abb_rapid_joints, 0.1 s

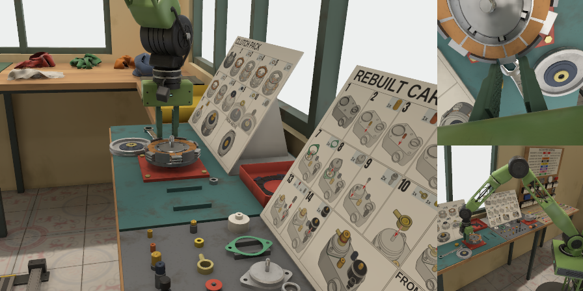R joints -10 41 102 0 37 -42, 852 135 850, 0 1 -100, -78 63 0, 25. Torso joints 558. Base. Camera 185 -480 1154, 77 54 -33, 58 -81 4
MoveAbsJ [-9.6,41.0,101.6,0.5,37.4,-42.0], vmax, fine, tool0;
g_MoveTo 24.7;
Set_torso [557.7];
Set_base [0.0,0.0,0.0];

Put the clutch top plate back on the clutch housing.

MoveAbsJ [-9.8,40.4,101.3,0.5,38.3,-39.7], vmax, fine, tool0;
Set_base [0.0,0.1,0.0];
